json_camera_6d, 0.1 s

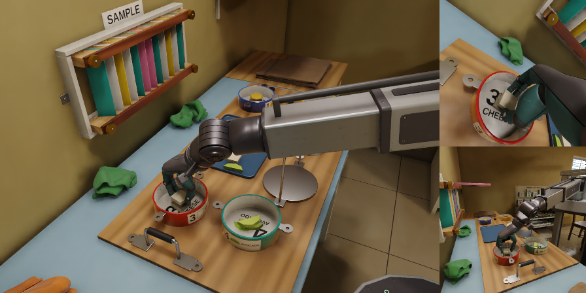R -100 118 847, 2 82 58, -77 -36 53, 32, tips 15 21 122, 24 68 123, 7 67 123, -8 29 67, -16 31 59. Base. Camera 640, -2 -81 -58
{"arm": {"position": [-0.100, 0.118, 0.847], "rotation": [-0.641, 0.455, -0.618, -0.767, -0.358, 0.532], "gripper": 0.032, "thumb": [0.015, 0.021, 0.122], "index": [0.024, 0.068, 0.123], "middle": [0.007, 0.067, 0.123], "ring": [-0.008, 0.029, 0.067], "little": [-0.016, 0.031, 0.059]}, "base": [0.000, 0.000, 0.000]}

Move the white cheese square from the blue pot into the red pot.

{"arm": {"position": [-0.099, 0.127, 0.853], "rotation": [-0.641, 0.455, -0.618, -0.767, -0.359, 0.531], "gripper": 0.017, "thumb": [0.015, 0.028, 0.121], "index": [0.024, 0.065, 0.123], "middle": [0.007, 0.063, 0.122], "ring": [-0.008, 0.029, 0.064], "little": [-0.016, 0.031, 0.060]}, "base": [0.000, 0.000, 0.000]}
